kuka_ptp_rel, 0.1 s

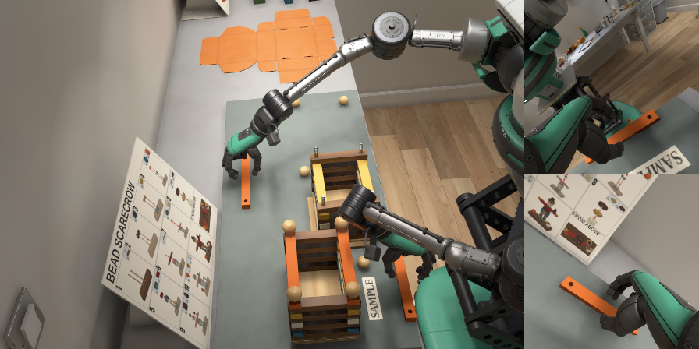R joints 108 17 -125 52 93 -40 42, 734 -139 890, 0 1 -100, 100 1 0, 36, tips 15 21 124, 23 73 125, 6 72 125, -9 40 65, -21 39 59. L joints 96 53 -94 100 114 -112 -132, 389 243 905, 0 2 -100, 100 -5 -1, 43, tips 15 -18 124, 24 -77 125, 6 -76 125, -10 -40 66, -21 -39 59. Torso joints 225. Base. Camera 624 978 1886, 4 -74 -67, -100 3 -10

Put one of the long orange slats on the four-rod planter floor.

R: PTP_REL {A1 -0.68, A2 -0.19, A3 0.15, A4 -0.51, A5 -0.33, A6 0.32, A7 0.00}
R: GRIP(28.8)
R: SET_thumb({thumb_x 0.0, thumb_y 1.3, thumb_z 0.0})
R: SET_index({index_x 0.0, index_y -1.1, index_z 0.0})
R: SET_middle({middle_x 0.0, middle_y -1.8, middle_z 0.0})
L: PTP_REL {A1 -0.01, A2 0.06, A3 0.00, A4 0.06, A5 -0.01, A6 0.02, A7 -0.01}
L: GRIP(43.0)
